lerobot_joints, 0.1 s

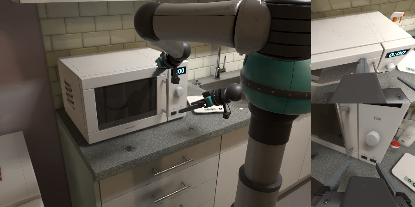R joints -43 18 13 119 -11 -23 39, 298 -346 104, 83 -24 -50, -29 -96 -2, 80. L joints 91 -13 -116 86 -152 46 -86, 426 -286 265, 58 -58 -57, -71 -71 0, 0. Torso joints 484. Camera 74 678 573, 32 -86 -40, -94 -35 0
{"right_j1.pos": -43.2, "right_j2.pos": 17.5, "right_j3.pos": 12.8, "right_j4.pos": 119.4, "right_j5.pos": -10.5, "right_j6.pos": -22.7, "right_j7.pos": 38.7, "right_grip.pos": 100, "left_j1.pos": 91.0, "left_j2.pos": -12.8, "left_j3.pos": -115.5, "left_j4.pos": 85.8, "left_j5.pos": -152.3, "left_j6.pos": 46.1, "left_j7.pos": -86.5, "left_grip.pos": 0, "t1.pos": 484.5}

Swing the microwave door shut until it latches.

{"right_j1.pos": -43.3, "right_j2.pos": 17.3, "right_j3.pos": 12.8, "right_j4.pos": 119.6, "right_j5.pos": -10.7, "right_j6.pos": -22.7, "right_j7.pos": 38.6, "right_grip.pos": 100, "left_j1.pos": 90.8, "left_j2.pos": -10.2, "left_j3.pos": -115.2, "left_j4.pos": 91.8, "left_j5.pos": -155.6, "left_j6.pos": 49.0, "left_j7.pos": -84.2, "left_grip.pos": 50, "t1.pos": 484.5}
